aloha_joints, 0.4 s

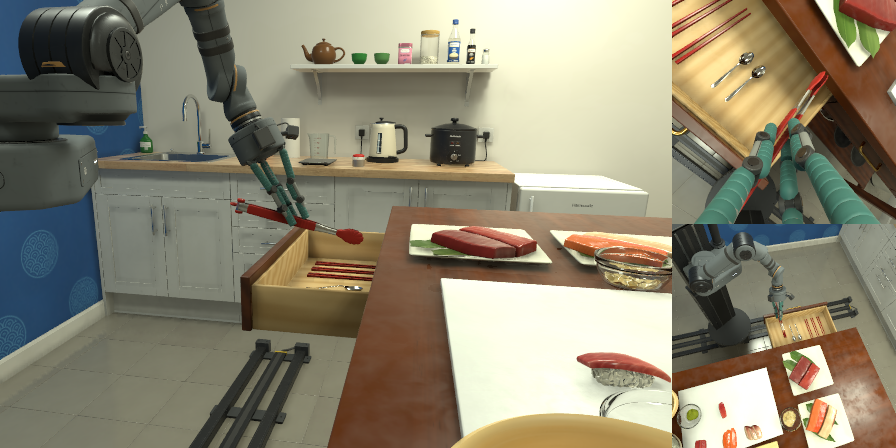R joints 40 -96 47 102 146 -47 46, 513 150 210, 40 -25 -88, 78 -42 47, 19. Torso joints 859. Base. Camera 252 -766 417, 35 91 -23, 94 -35 1
[0.692, -1.681, 0.812, 1.778, 2.543, -0.825, 0.804, 0.15, 0.859, 0.000, 0.000, 0.000]

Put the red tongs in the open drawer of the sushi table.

[0.683, -1.680, 0.823, 1.767, 2.550, -0.824, 0.827, 0.00, 0.859, 0.000, 0.000, 0.000]
